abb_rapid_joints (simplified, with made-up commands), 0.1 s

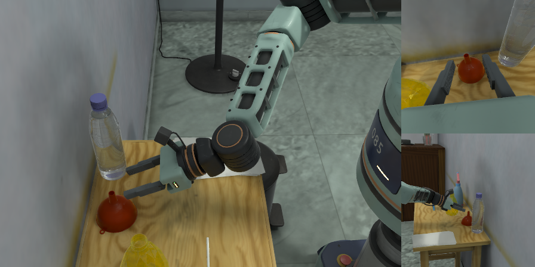R joints 61 109 60 113 -13 -60 98, 649 -29 98, 91 -3 -40, -4 -100 0, 50. Torso joints 168. Camera 551 514 748, -6 -72 -69, -100 9 0
MoveAbsJ [60.8,108.7,59.6,112.7,-13.4,-59.6,98.4], v10, fine, tool0;
g_MoveTo 50.0;
Set_torso [168.3];

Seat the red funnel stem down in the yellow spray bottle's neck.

MoveAbsJ [59.5,108.0,59.3,111.9,-12.6,-60.0,99.3], v60, fine, tool0;
